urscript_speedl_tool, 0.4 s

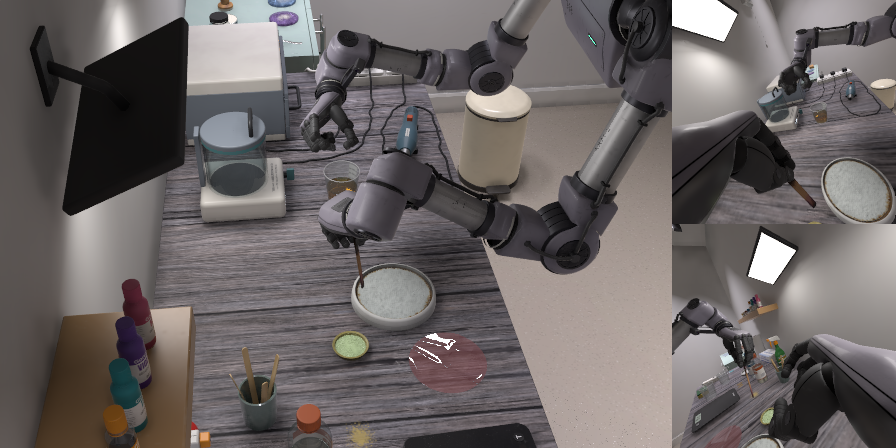R 4 887 1277, 43 50 -75, -77 -23 -59, 15, tips 16 25 108, 23 67 110, 5 43 74, -11 40 66, -27 38 59. L 34 895 1035, 13 96 26, 55 15 -82, 0, tips 13 -40 124, 21 -48 125, 5 -52 126, -11 -47 122, -28 -49 109. Base. Camera 1154, 0 64 77, 100 1 0

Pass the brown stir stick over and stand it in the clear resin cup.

speedl(in_tool([0.000, 0.000, 0.000, 0.00, 0.00, 0.00]), a=5) # right
rq_move(214) # right
set_thumb([0.000, 0.000, 0.000]) # right
set_index([0.000, 0.000, 0.000]) # right
set_middle([0.000, 0.000, 0.000]) # right
set_ring([0.000, 0.000, 0.000]) # right
set_little([0.000, 0.000, 0.000]) # right
speedl(in_tool([0.000, 0.000, 0.000, 0.00, 0.00, 0.00]), a=5) # left
rq_move(255) # left
set_thumb([0.000, 0.000, 0.000]) # left
set_index([0.000, 0.000, 0.000]) # left
set_middle([0.000, 0.000, 0.000]) # left
set_ring([0.000, 0.000, 0.000]) # left
set_little([0.000, 0.000, 0.000]) # left
set_base([-0.009, -0.234, -0.330])
